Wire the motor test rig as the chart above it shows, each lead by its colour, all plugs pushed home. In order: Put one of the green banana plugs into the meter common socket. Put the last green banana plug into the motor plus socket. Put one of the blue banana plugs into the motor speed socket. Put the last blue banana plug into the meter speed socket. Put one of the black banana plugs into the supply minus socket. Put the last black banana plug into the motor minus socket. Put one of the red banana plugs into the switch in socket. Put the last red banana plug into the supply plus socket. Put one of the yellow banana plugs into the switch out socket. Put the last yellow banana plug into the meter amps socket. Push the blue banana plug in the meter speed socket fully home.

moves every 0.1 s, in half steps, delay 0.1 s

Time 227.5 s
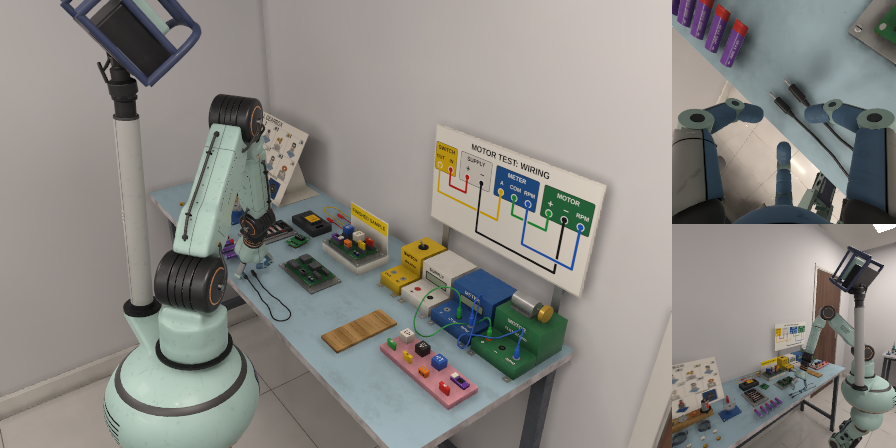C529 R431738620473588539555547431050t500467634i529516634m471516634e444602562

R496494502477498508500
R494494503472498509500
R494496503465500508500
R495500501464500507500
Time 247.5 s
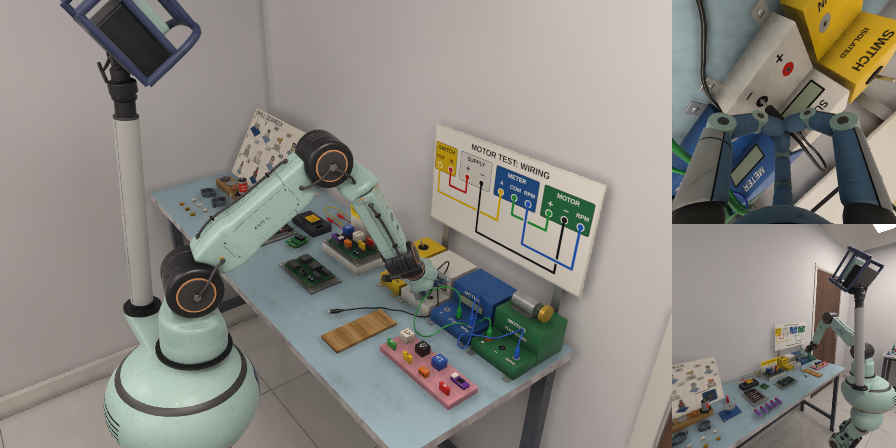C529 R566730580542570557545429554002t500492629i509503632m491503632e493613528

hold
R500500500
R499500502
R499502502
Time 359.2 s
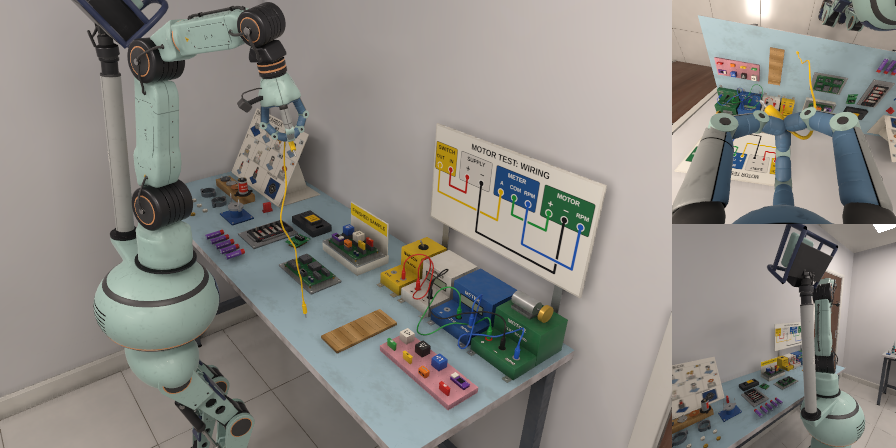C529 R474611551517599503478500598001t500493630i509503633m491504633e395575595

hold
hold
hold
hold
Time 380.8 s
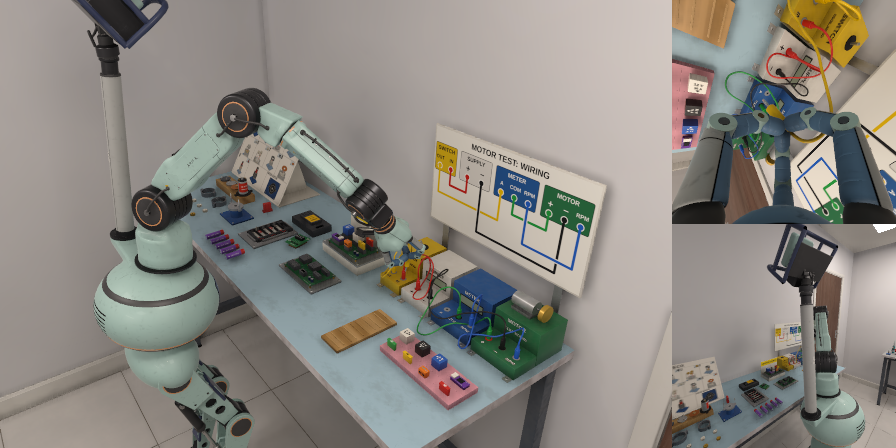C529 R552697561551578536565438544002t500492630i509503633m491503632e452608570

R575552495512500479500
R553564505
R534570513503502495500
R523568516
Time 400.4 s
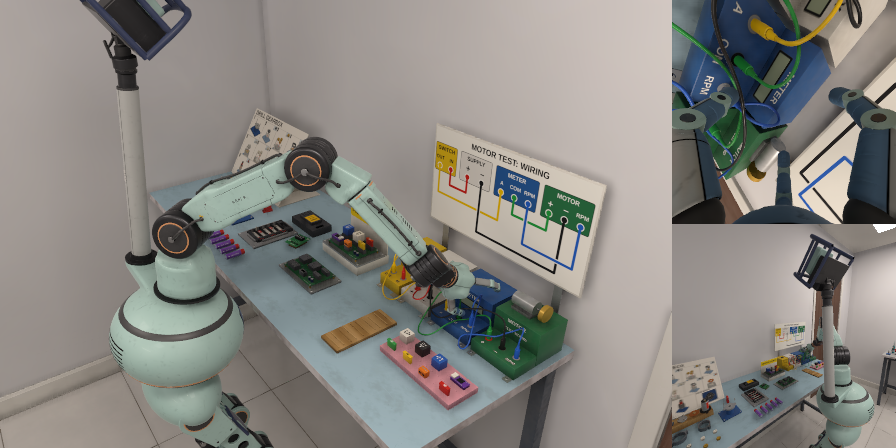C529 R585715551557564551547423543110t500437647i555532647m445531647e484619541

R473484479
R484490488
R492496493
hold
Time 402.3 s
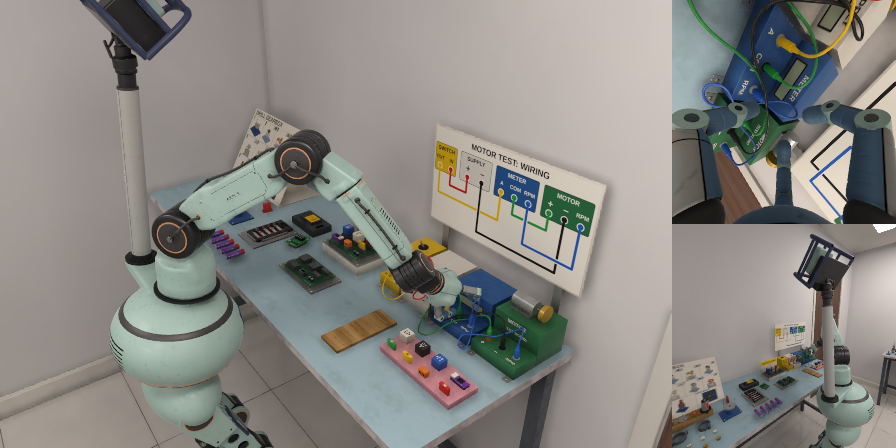C529 R577718544558566548551425542044t500465637i524514633m477513633e482617538

R496512495500504500500t500507497i496497500m504498500
R497512494t500505499
R495514492499502502500t500506500
R495514492499504502500t500503499i498499499m501499499
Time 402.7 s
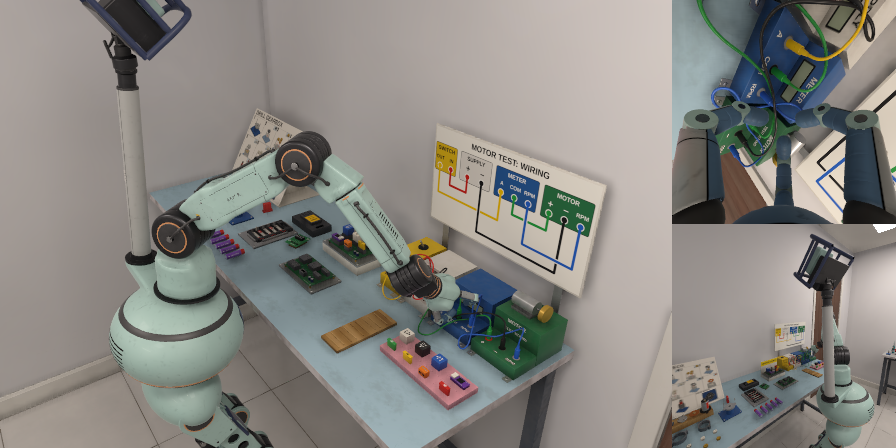C529 R577721543559566547552425541030t500475633i519511633m481511633e483618538

R497514494t500505497i494497496m506496496
R497512494499504502500t500501499i497499499m502499499
R497514494t500504498i494497497m506497497
R496514495500502500500t500500502i503502502m497502502
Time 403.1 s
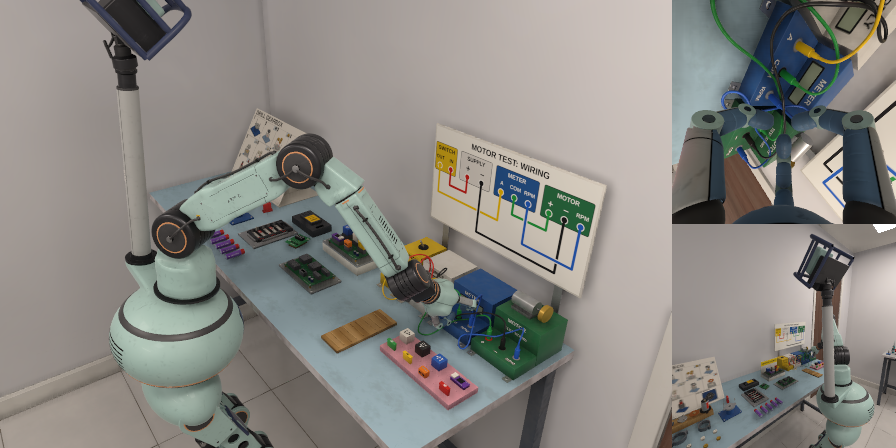C529 R576723541559567544554426540021t500479631i515509631m485509630e483618537

R495514492500504500500
R497512494499504502500
R496514495499504502500
R501518498
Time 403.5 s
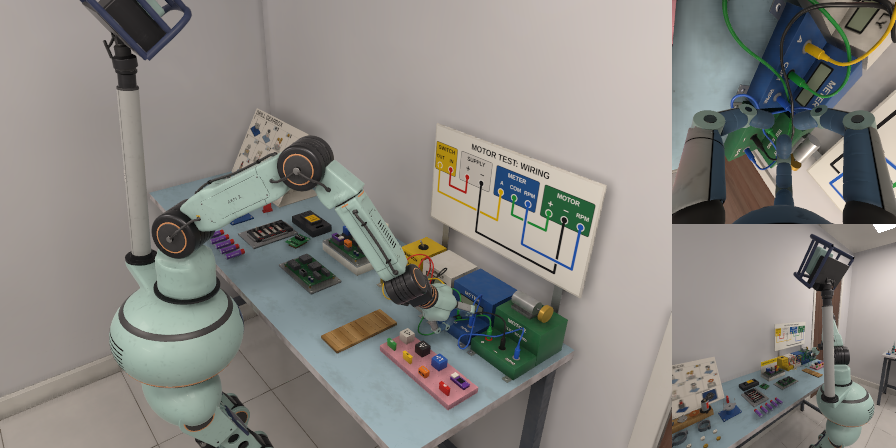C529 R575726540560568543555426539025t500479633i518510632m482510632e484620537

R507520500499504502500
R514520504
R519518511
R522514513
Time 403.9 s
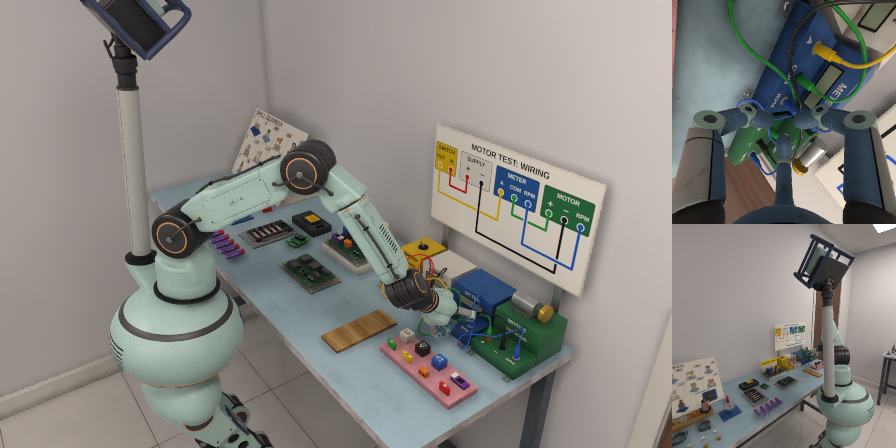C529 R577731540560568541557427538025t500479633i518510632m482510632e486623537

R524512514
R523506516
R523502516
R521500515
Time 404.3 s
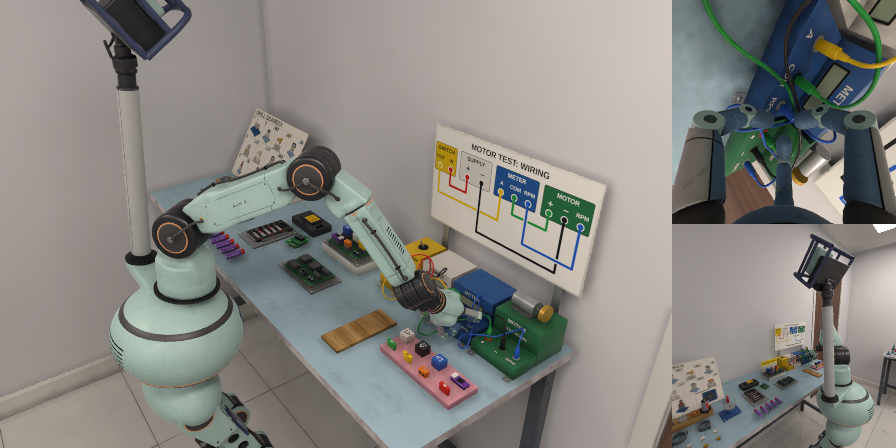C529 R582733543560568541557427538025t500479633i518510632m482510632e488627539

R520500514
R514500511
R510498506
hold
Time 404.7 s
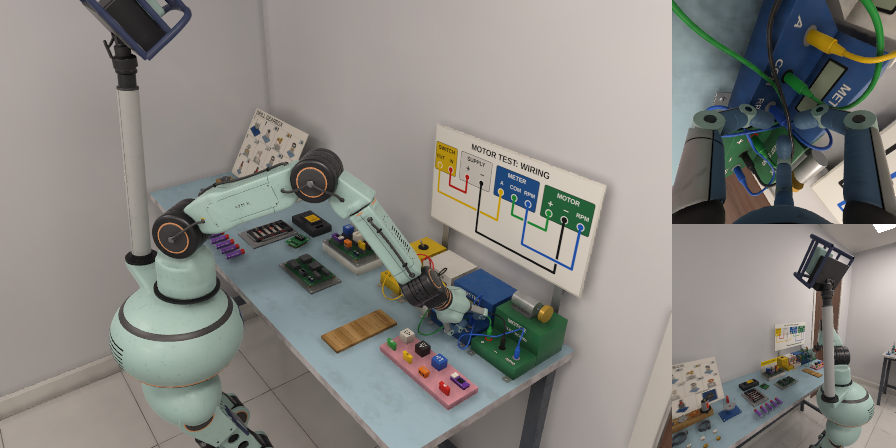C529 R586733546560568541557427538025t500479633i518510632m482510632e490628540

R502500501
Rm500501501
hold
Ri501500501
hold
R502500501t500505500i496498501m505498500
R503502499i495498500
Rt500505500i495497500m505497500
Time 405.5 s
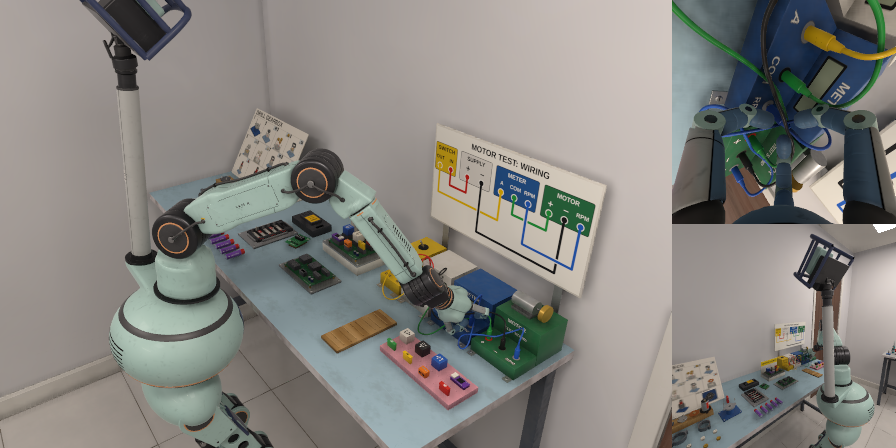C529 R586732546560568541557427537022t500482633i517510633m484509633e490629540

R502502501t500504500i495497500m505497500
Rt500504500i495497500m505497500
Rt500504499i495497499m505497499
Rt500505500i497498499m506497499
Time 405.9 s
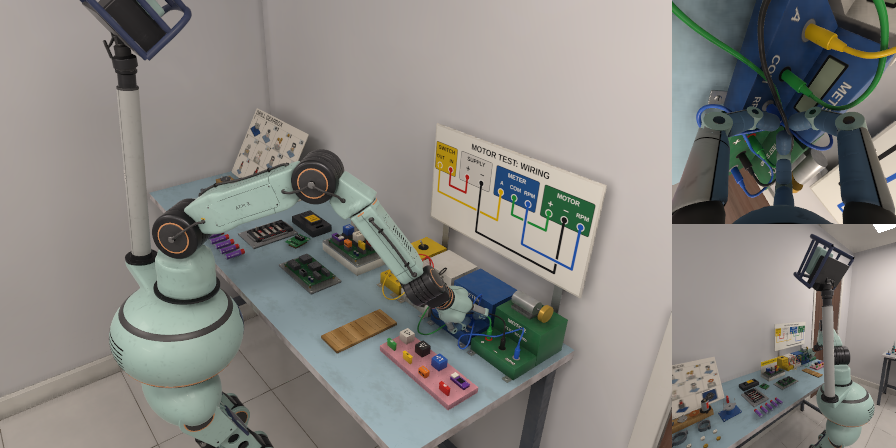C529 R587733546560568541557427538010t500487633i511506634m488507634e490629540

Rt500499500i499500499m506497499
Rt500499500m506497499
R502504501t500501500i498499499m502499499
R500506500t500506497i493496495m506497494
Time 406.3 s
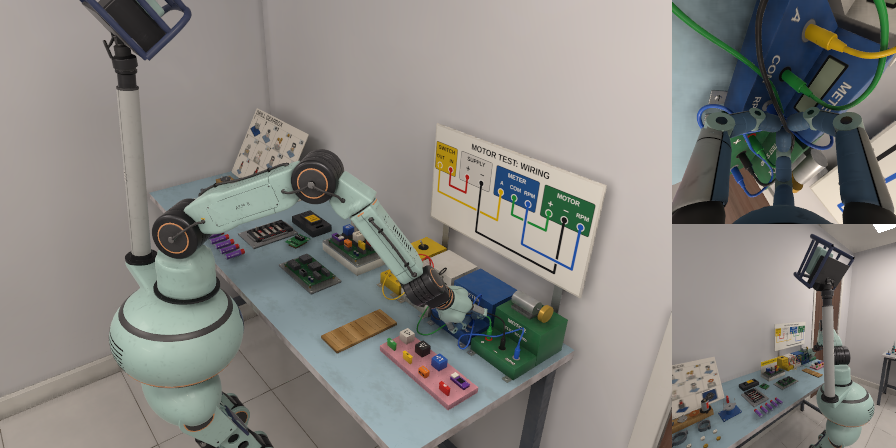C529 R587733546560568541557427538007t500488633i511506633m492504634e490629540

R500508500
R502510501t500504498m506498496
R502510501i493496495m506497495
R500512500t500503499i492495495m507496495
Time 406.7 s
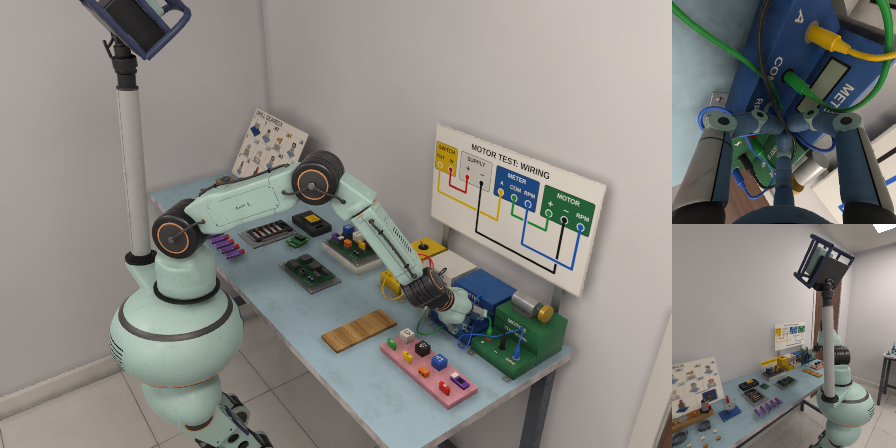C529 R586734546560568541557427538004t500492631i510506633m491505633e490630540

R501514503i492494494m508495494
R501516503t500503498i491494494m509494494
R502514501i490493493m510494493
R502516501
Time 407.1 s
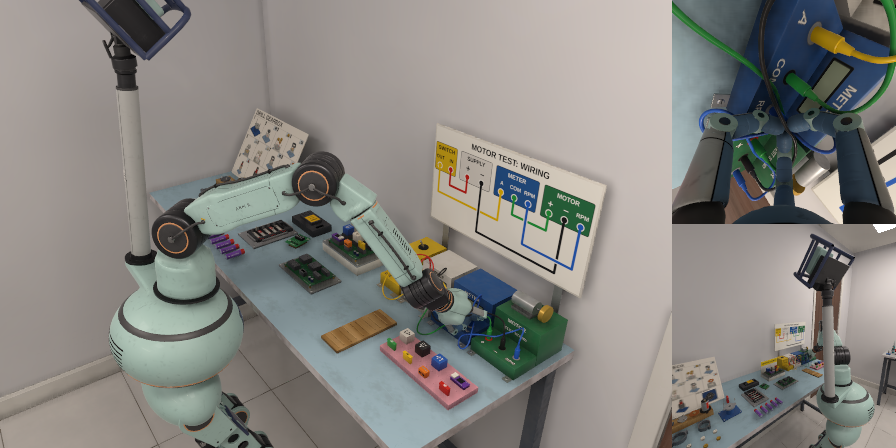C529 R586735546561568541557427537004t500493630i510507633m491506633e491630540

R502518501t500504498i489493492m511493492
R501520503i488492491
Rt500505498m512492491
R501520503499500502500t500505497i487491490m513491490
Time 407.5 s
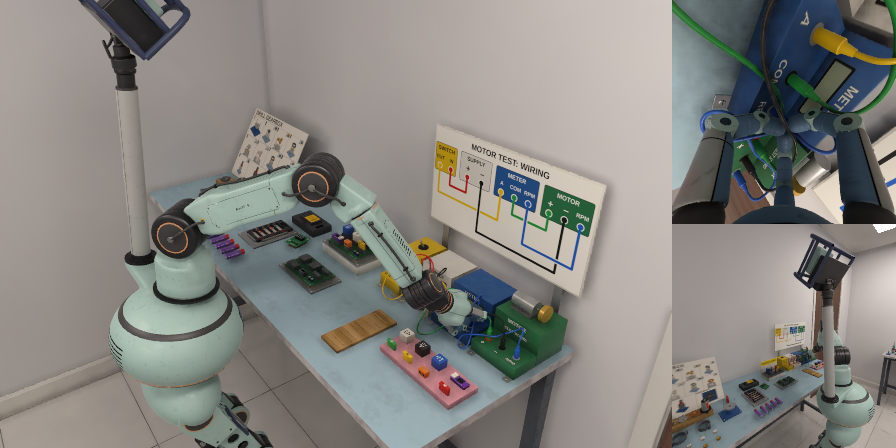C529 R586735546561568541556426537004t500494630i510508633m491507633e491631540

Ri486490489
Rt500504497m515491489
Ri485490489m515491489
Rt500503498i484490488m516490488
R502522501m517490488
R502524501t500504497i483489487m517490487
R501526503i482489486m518489486
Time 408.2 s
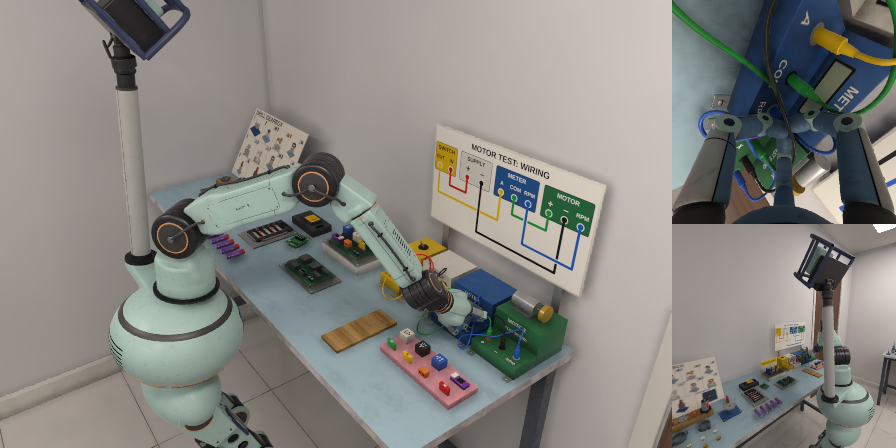C529 R586735546561567541556426538001t500497628i510507632m491506632e491631540

R501530503t500505496i482488485
R502532501i481488485m519488485
R502534501t500505496i481487484m520488484
Rt500506496i480487484
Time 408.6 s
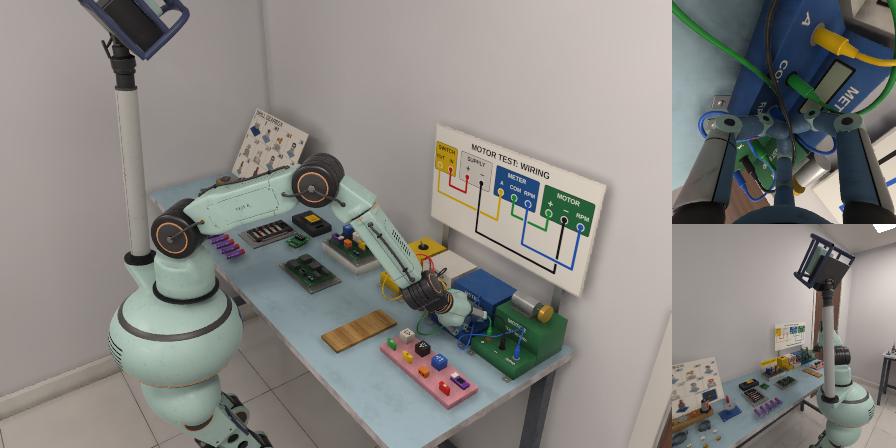C529 R586735546562567541556426538001t500498627i510508632m491506632e491631540

R504504500500500500500t500506495i479487483m521487483
R504504500499500502500t500506495i479486482m521487482
Rt500507494i478486480m523487480
Rt500509494
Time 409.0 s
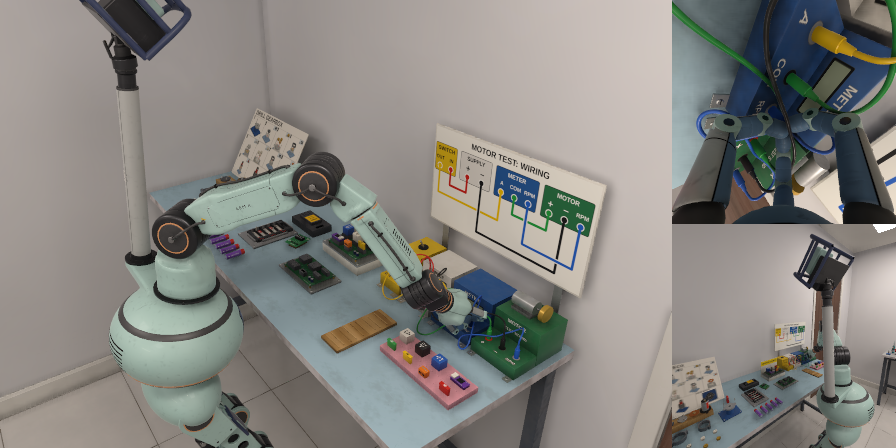C529 R587735546561567541556426538000t500497628i510506633m490504632e490630540

Rt500509493i477487479m524487479
Rt500510493i477487478m524487478
R503502499500500500500t500510492i476486477m525487477
hold
Rt500511491i475486475m526487475
Rt500512491i475486474m527487474
Rt500513490i474486472m527487472
R500502500
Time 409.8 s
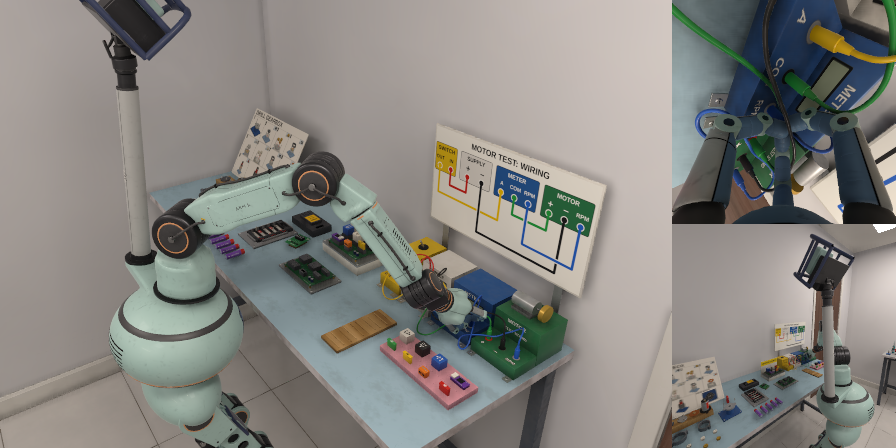C529 R587734546561567542556426538000t500497628i509504633m490503633e490630540

Rm528486472
hold
R501502498m528486471
R500500500500500500500
hold
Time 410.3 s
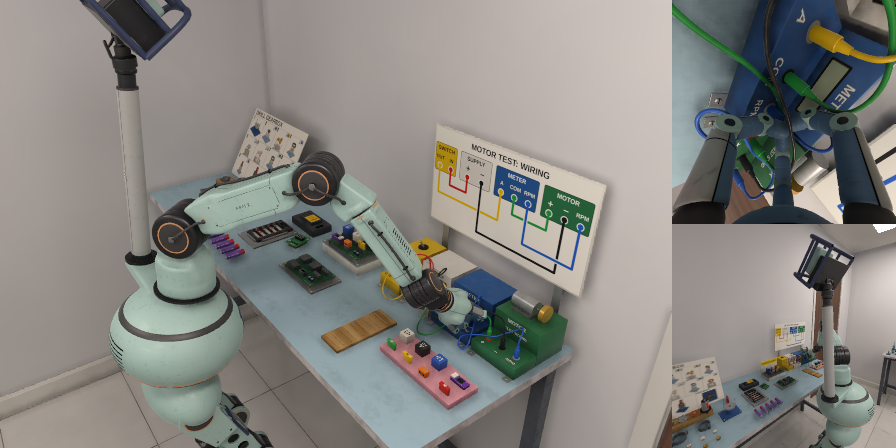C529 R587734546562567542556426537000t500498628i509504633m490503633e490630540

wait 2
Rm527486472
Rt500504496i481491482m520491482
Rt500491503i497500494m504500494
Rt500482505i508506499m492507499
Ri508508500
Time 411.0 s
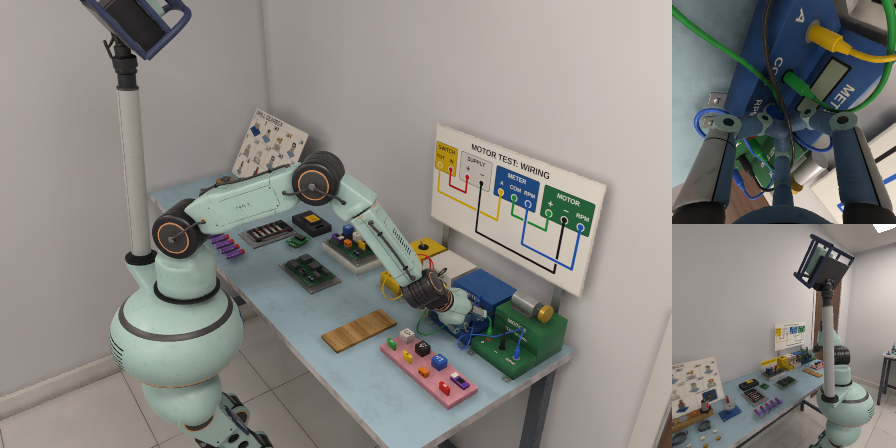C529 R587734546562567542555426537002t500493628i510503632m490503632e490630540

Rt500488504i509507502m491507502
Rt500496501
hold
hold
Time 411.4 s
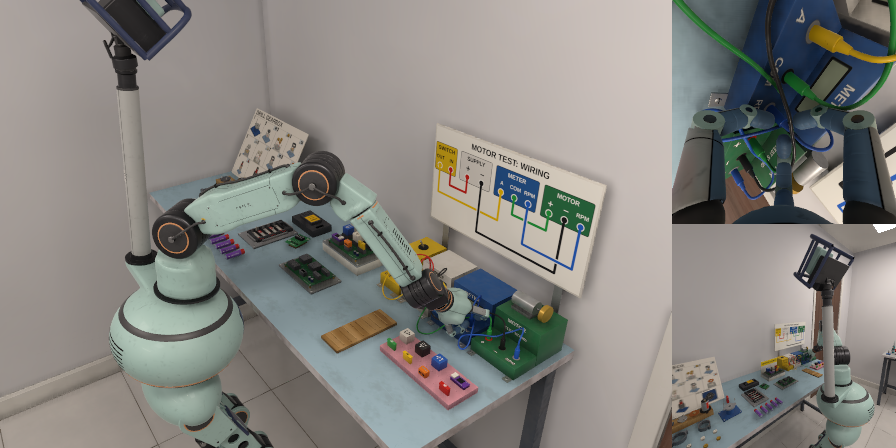C529 R587734546561567541556426538026t500480632i518511632m482511633e490630540

Rt500499500m499501500
R500502500
R495504497499500502500
R490502494t500498501
R482490487
R472476476499500502500t500500501m501499500
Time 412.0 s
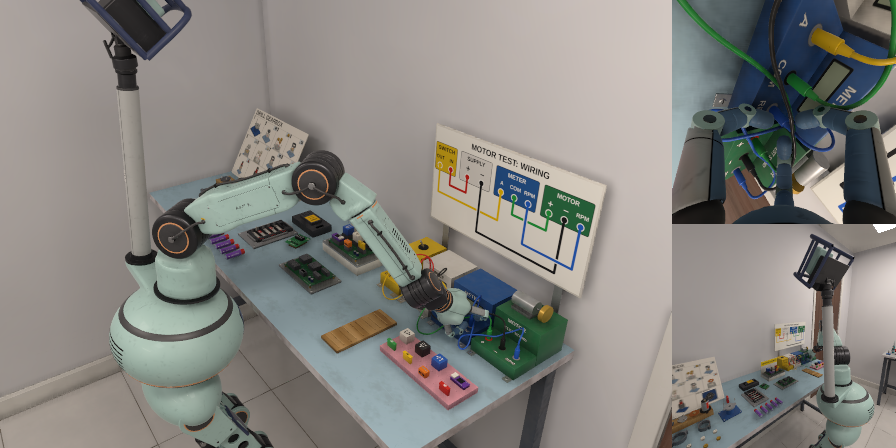C529 R586734546561568541556427538028t500479632i519512633m481511633e490629540

R465456461498500503500t500501500i500499500
R461442449497500505500i499499500
R458434438496500507500
R459434436496498507500
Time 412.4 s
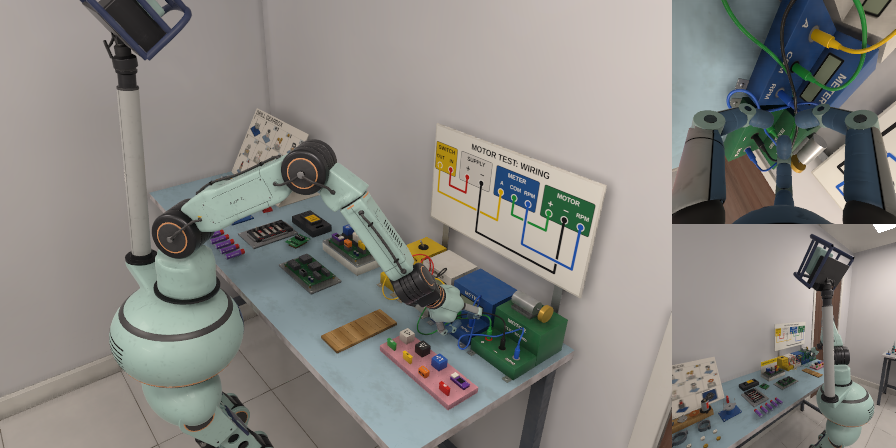C529 R577724536559570540558429539026t500479633i519511633m482510632e482617536

R462434435496498507500
R465442442496500507500
R473458459497500505500
R485474475498500503500
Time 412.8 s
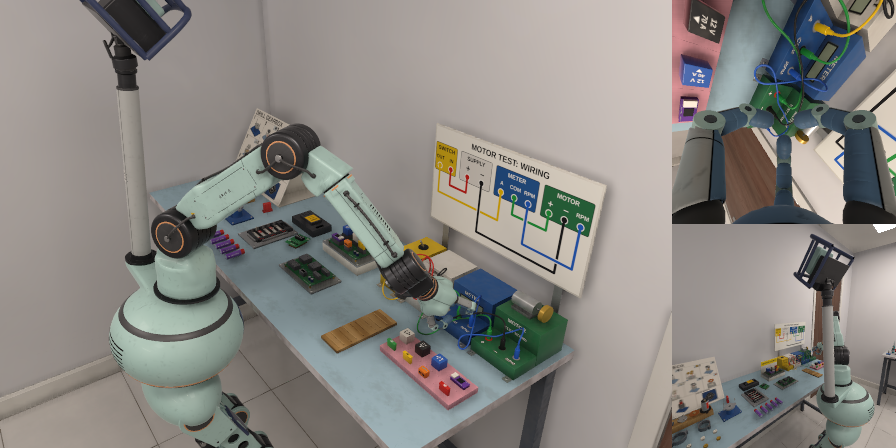C529 R569711523556574538561433541026t500479633i518510633m482510632e474609532

R494488487
hold
hold
hold
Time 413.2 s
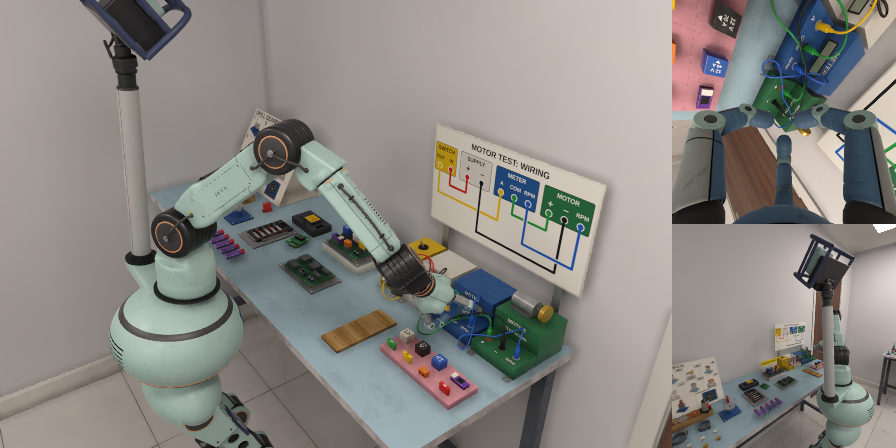C529 R567708520555575537562434542026t500479633i518510633m482510632e473608532

hold
hold
hold
hold
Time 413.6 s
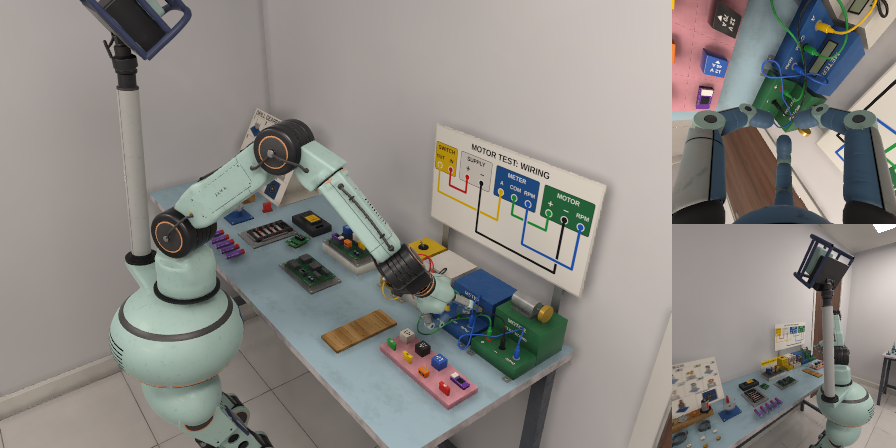C529 R567708520555575537562434542026t500479633i518510633m482510632e473608532

hold
hold
hold
hold
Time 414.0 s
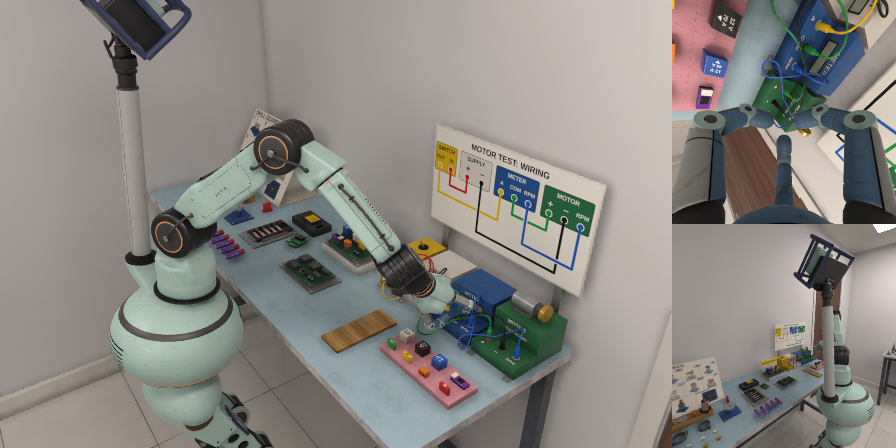C529 R567708520555575537562434542026t500479633i518510633m482510632e473608532

done
